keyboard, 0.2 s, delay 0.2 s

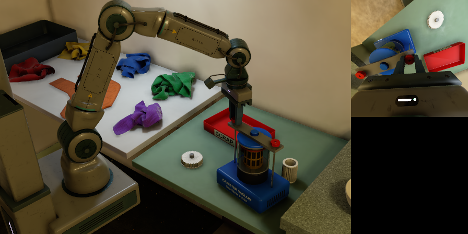R 149 770 1186, 0 100 0, -38 0 93, 25. Base. Camera 1792, -3 54 84, 100 5 0

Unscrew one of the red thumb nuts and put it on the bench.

> q24 x5
